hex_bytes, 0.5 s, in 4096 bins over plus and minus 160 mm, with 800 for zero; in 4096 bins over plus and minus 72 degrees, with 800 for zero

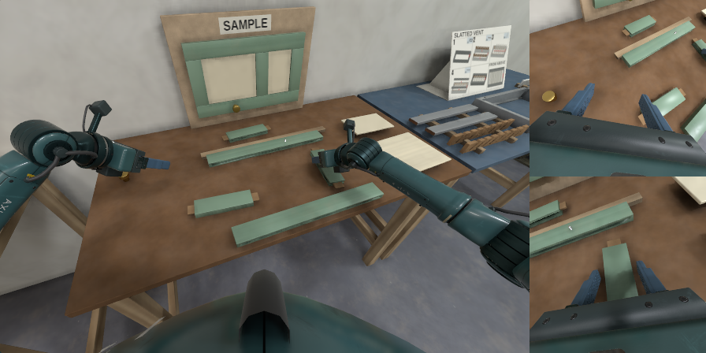R 201 460 550, -16 67 72, 97 0 22, 65. L -286 351 413, 29 71 64, 91 0 -42, 80. Base. Head 0 45. Camera 490, 0 70 71, 100 0 0

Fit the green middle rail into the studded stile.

7D48028258027FC803A40800800800800800800468800800800800800
